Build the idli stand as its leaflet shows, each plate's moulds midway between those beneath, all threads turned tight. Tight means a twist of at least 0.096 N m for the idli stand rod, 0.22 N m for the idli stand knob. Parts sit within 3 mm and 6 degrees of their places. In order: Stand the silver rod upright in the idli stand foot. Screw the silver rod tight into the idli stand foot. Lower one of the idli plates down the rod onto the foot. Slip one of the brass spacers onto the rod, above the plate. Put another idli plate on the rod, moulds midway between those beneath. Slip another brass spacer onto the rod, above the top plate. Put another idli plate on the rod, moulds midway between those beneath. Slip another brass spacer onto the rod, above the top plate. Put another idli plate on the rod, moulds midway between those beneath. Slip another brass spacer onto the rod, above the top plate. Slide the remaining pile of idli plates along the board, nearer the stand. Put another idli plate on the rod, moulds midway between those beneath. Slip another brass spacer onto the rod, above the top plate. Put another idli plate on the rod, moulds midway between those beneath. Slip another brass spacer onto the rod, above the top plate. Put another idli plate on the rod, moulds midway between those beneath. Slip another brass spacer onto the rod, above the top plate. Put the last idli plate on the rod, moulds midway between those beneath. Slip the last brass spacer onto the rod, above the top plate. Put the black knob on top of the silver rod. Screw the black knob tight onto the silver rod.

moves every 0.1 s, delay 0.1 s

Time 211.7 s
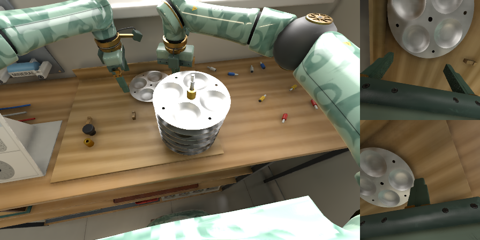C557 R496597356500600500599500485000e557539316 L450597357506600501519500402107e414533292

L500500499
hold
R500501499 L500500499
R500509499 L500508499
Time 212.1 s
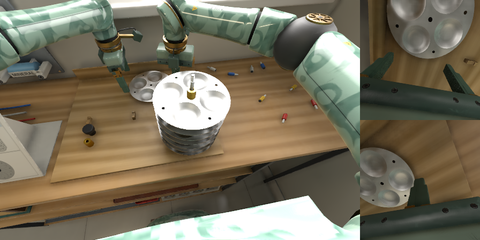C557 R496597356500600500599500485000e557539316 L450597357506600501518500402107e414533292

R500518499 L501518500
R500522499 L502522500
R499520500 L502520499
R498513500 L502512499
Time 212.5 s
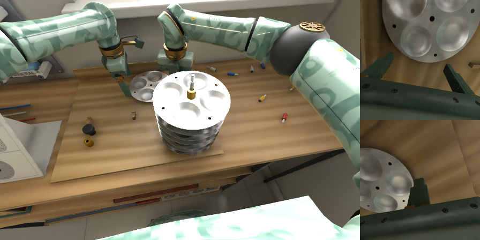C557 R496604356500600500599500485000e557543316 L450604357505600501518500402107e415537292

R496506499 L503506499
R495502500 L506502499
R494500500 L507500498
R495499500 L505499499
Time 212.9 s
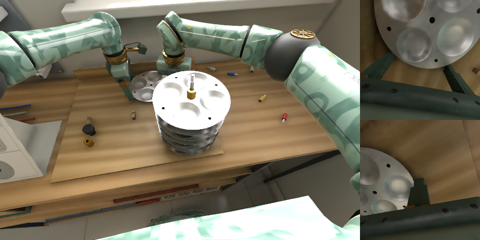C557 R495608356500600500599500485000e555545316 L452607357505600501518500402107e416539293

R495498500 L506498499
R495494499500499501500 L506494498
R496488499 L507489497500501499500e500490500
R497478497 L508479496500500499500
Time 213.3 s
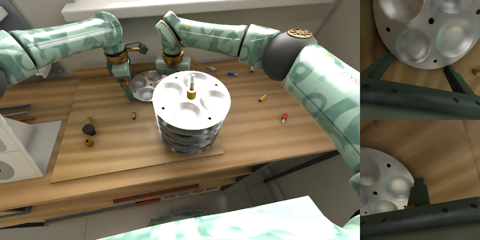C557 R494608356501600500599499485000e554545316 L452607357504600501519500402109e416538293

R499468495500498502500 L510469493
R500459493500497502500 L511460490500500498500
R502454491500497501500 L513455487500499498500
R503450490500497501500 L514451485500498498500
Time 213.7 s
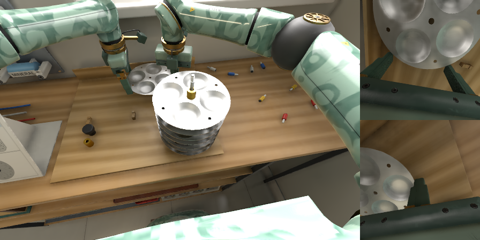C557 R495596355501600500599499487000e557538316 L453595354503600501521501402109e414530292

R503449489499496502500 L515449485
R503450489499496502500e508475497 L514450485500499498500e501468493
R504450489500496501500 L515450484499498497500e502468492
R506453487500495501500 L517453481499498497500e502470491
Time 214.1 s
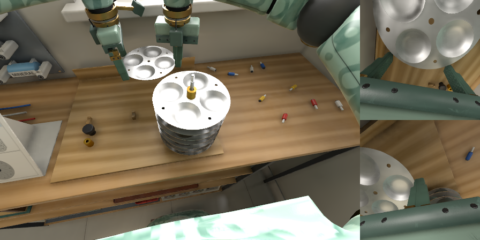C557 R499574351501600500600499491000e561525316 L456574349503600502526501403109e412517289

R508456483499495502500 L520457477500497498500
R512461479499493502500 L524463470500495498500
R516467474499491501500 L528468463499494498500
R518473471500490501500 L531473459499493498500
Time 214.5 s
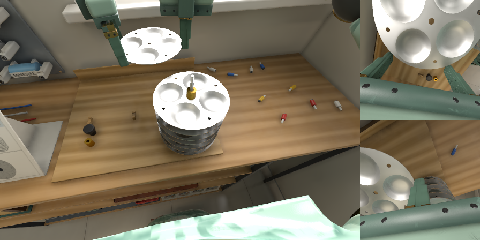C557 R504557346501600500600499498000e568515313 L462557340503600502533501406109e412504285

R520478468500490501500 L533478456500492497500
R520484467499490501500 L535484455500491497500
R520489467499489502500 L534489455500491498500
R520494467499489502500 L535494456499492498500e512479487
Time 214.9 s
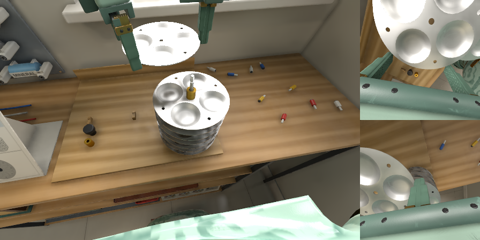C557 R514548334501600501599498512000e580509309 L474547322503600503546502411110e413493278

R519498467499489501500 L535498457500492497500e514480487
R517499470499490501500 L532499460500492497490e513486492
R514499472498491501500 L529498464500493497490e511493498
R509500478498493501500 L523499474500496498490e509498501
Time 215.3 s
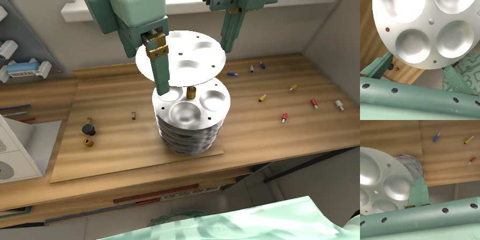C557 R524546321501600501596499527000e592509304 L486546303502600503558501419110e419483272

R504500485499495501500 L517499484500498498500
R499499491 L511498493500500497503
L508498498
hold
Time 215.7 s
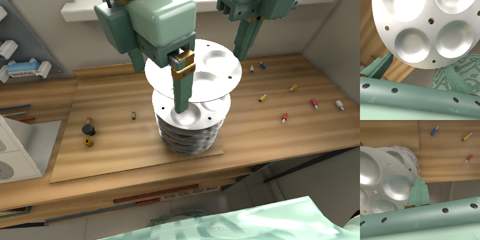C557 R528546315501600501595498533000e597510302 L491546295502600503564501423110e422482271

R496499498499499502500
hold
hold
hold
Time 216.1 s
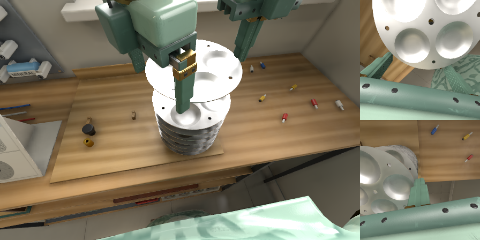C557 R528546315501600500594499533000e597510302 L491546295502600502564500423110e422482271

R496503495 L505502498
R496506494 L506506496
R496506495 L506505497
R496504497 L506503499
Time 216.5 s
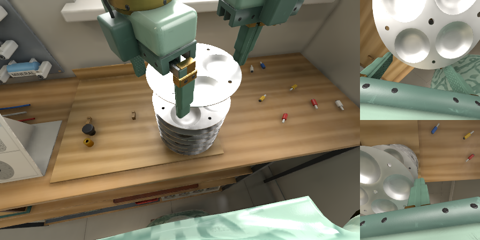C557 R529548314501600500594499533000e597511302 L491548294502600503564500423110e422482272

R496505498 L505504500
R496506498 L505505500
L505503500
hold
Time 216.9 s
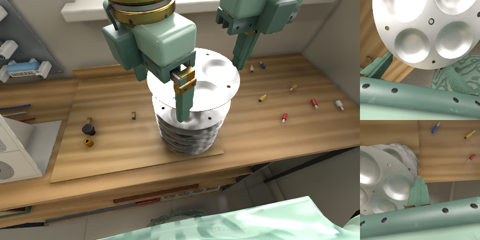C557 R529550313501600500594499533000e598512302 L491550294502600502564500423110e421483272

hold
hold
R496504498 L505502501
R496508498 L505506501
R496509498 L506508500
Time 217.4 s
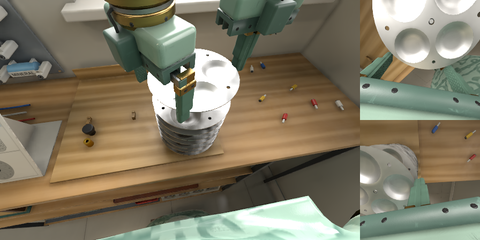C557 R529551314501600500594499533000e598513302 L491551294502600503564500423110e422483273

R496507498 L506507500
hold
L505499500
R495500497
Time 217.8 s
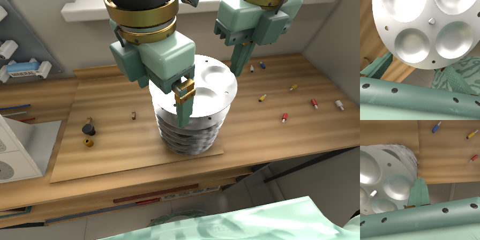C557 R529554314501600500594499533000e598515303 L492554294502600502564500423110e422485274

hold
hold
R495500500500496502500 L507499500501500498500
R494502503500493502500 L508501498501497498500
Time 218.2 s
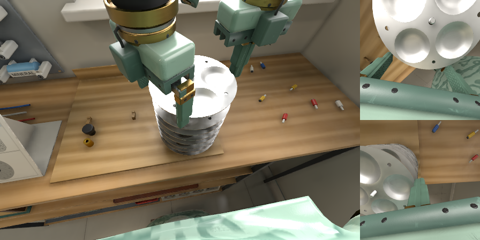C557 R529554313501600500594499533000e598515303 L491554294502600502564500423110e422485274

R493504505499489501500 L510502496502493498500
R492505507499486501500 L512504495502490498500
R491506506500487502500 L512505496501490498500
R492507505500489502500 L511506497501492497500e506501503
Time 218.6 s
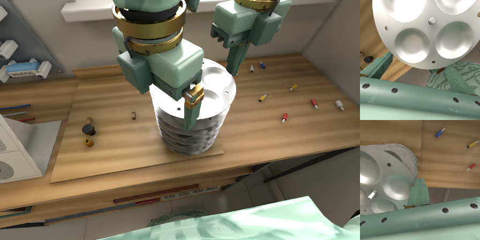C557 R528556317502600500589499546000e597515303 L493556292501600503574501433110e425482273

R493506501499493502500 L508505499501497497500e501507507
R495505499 L505504501e498509508
R499503499 L502501499501502498500e495507505
R502500500 L499499497e493503501
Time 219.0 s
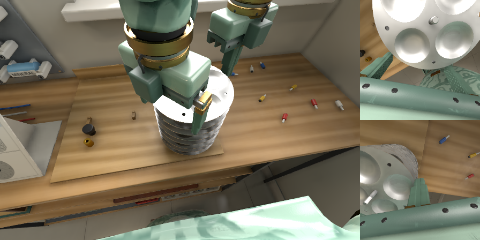C557 R526559319501600500584499555000e596516304 L495559291502600503581501441110e426484274

R502499500500499501500
hold
hold
R501495500 L497499495
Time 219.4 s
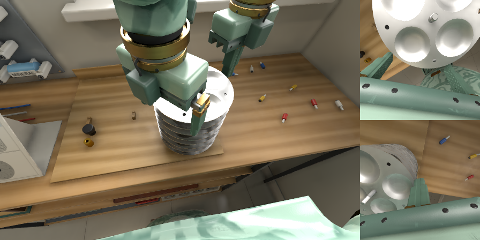C557 R527559319500600500583500556000e597517304 L495559290503600504580500440110e425484275

R502490500500501500500 L493499491500500500496
R502483497500505500500 L485501489
R503479494500508500500 L477505490500498500486
R502478491500512500500 L468512495500496500500
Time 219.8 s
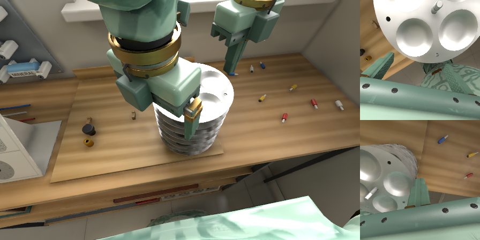C557 R528555319500600500585500553000e597515303 L491559287503600504580500440106e421484273

R501480489500514500500 L462518501499495501487
R501485491500511499500 L458523505498494501500
R501490494500507499500 L456525508499494501487
R500495497499504500500 L455526509499494501500
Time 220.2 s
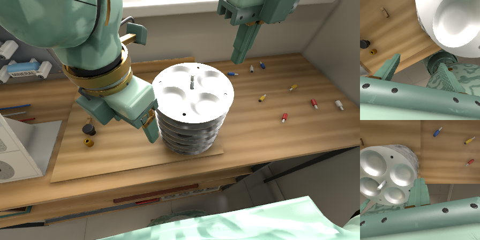C557 R528547315500600500593500537000e598511302 L475567287503600503584499446081e407489271

L455526509499493501486
L456526509499493501500
L455526510499493501489
L455527510500494502500
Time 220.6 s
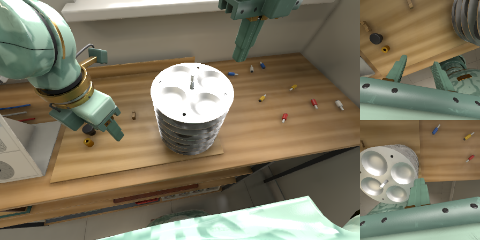C557 R528546315500600499594500534000e597510301 L456579292502600501589499455054e391499266

L458526509500495502493
L461525508499495501500
L466522507500496501500
L475516506500497501500
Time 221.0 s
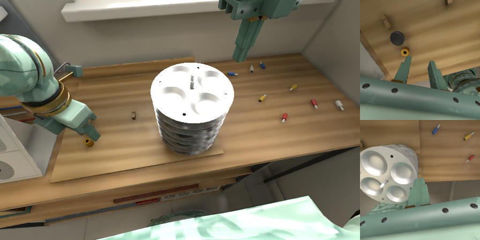C557 R528546315500600499594500534000e597510301 L437591296501600500593499462036e379510260

L485510504
L493504502
L497501500500500501497
hold
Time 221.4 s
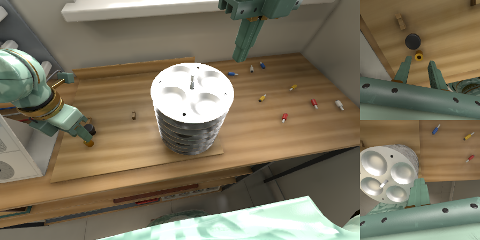C557 R528546315500600499594500534000e597510301 L430596298501600500594499465036e375515257

hold
L501499500
hold
hold
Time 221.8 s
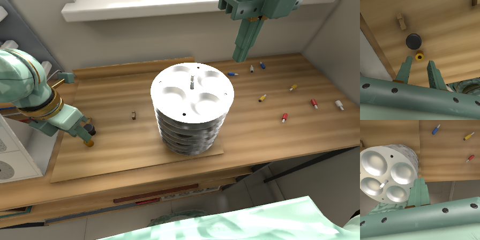C557 R528546315500600499594500534000e597510301 L430596298500600500594500465033e376514257

hold
Re500500500 L500508499e496513500
Re500500500 L499516499e494522501
L499520500
L500519500501500500500
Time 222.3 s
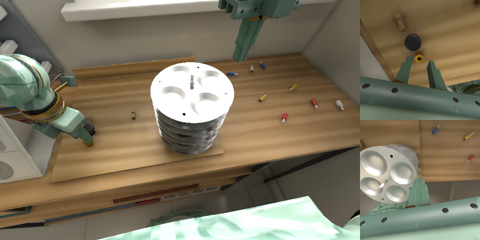C557 R528546315500600499594500534000e597510301 L429599297500600499594500465033e374519257

L500514499
L500507499
L500503499
hold
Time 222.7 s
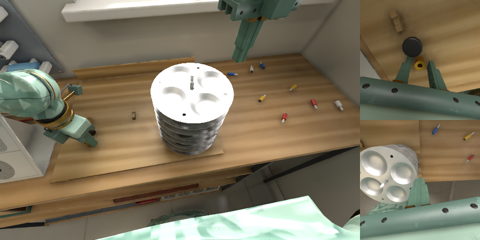C557 R528546315500600499594500534000e597510302 L429606298500600500594500465033e374523259

hold
L500499500500500500479
hold
hold
